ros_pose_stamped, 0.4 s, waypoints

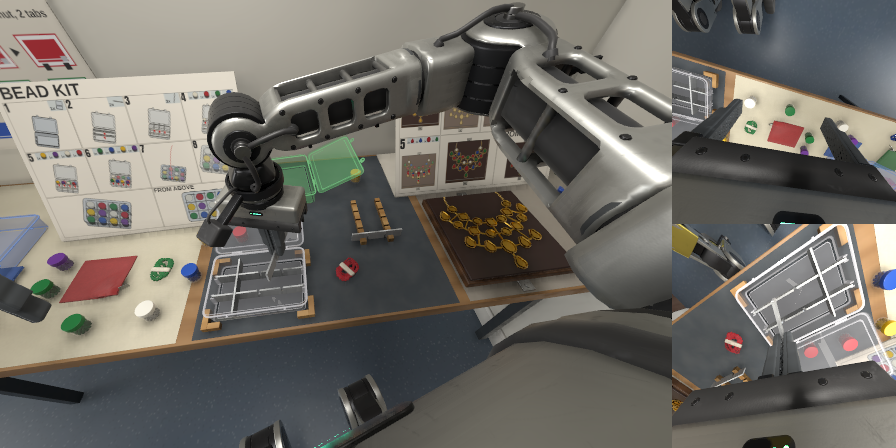R 381 -37 90, 0 -1 -100, 53 85 -1, 2. L 350 283 172, 0 0 -100, 19 98 0, 110. Base. Head -23 49. Camera 112 -31 432, 61 -26 -75, -39 -92 0
right_pose: {position: {x: 0.3807, y: -0.0371, z: 0.0901}, orientation: {x: 0.275, y: 0.962, z: -0.004, w: 0.001}}
right_gripper: {position: 0.0017}
left_pose: {position: {x: 0.3498, y: 0.2830, z: 0.1719}, orientation: {x: -0.098, y: -0.995, z: 0.000, w: 0.000}}
left_gripper: {position: 0.1100}
base: {forward: 0.0000, left: 0.0000, turn_left: 0.000}
head: {pan: -0.405, tilt: 0.849}

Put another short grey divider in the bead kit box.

right_pose: {position: {x: 0.3690, y: 0.0088, z: 0.0785}, orientation: {x: 0.145, y: 0.989, z: -0.001, w: 0.002}}
right_gripper: {position: 0.0000}
left_pose: {position: {x: 0.3499, y: 0.2829, z: 0.1722}, orientation: {x: -0.098, y: -0.995, z: 0.001, w: 0.000}}
base: {forward: -0.0001, left: 0.0000, turn_left: 0.000}
